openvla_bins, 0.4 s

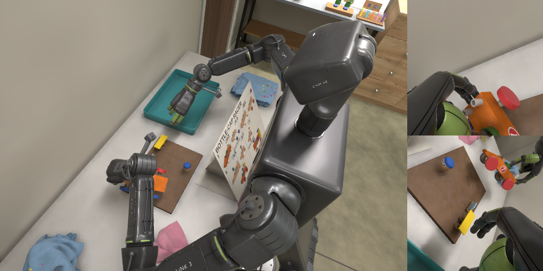R -117 -81 1112, -47 41 78, -32 74 -58, 55, tips 15 12 125, 24 82 125, 6 82 126, -10 40 66, -22 39 60. L -265 138 893, 0 47 88, 97 23 -12, 49, tips 15 -14 124, 23 -79 126, 6 -78 125, -10 -43 56, -22 -42 51. Base. Camera 963, 11 -62 -78

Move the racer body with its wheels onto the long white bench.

128 128 128 128 128 128 146 128 128 128 128 128 128 128 128 128 128 128 128 128 128 128 110 151 114 73 139 140 92 128 128 128 128 128 128 128 128 128 128 128 128 128 128 128 128 128 128
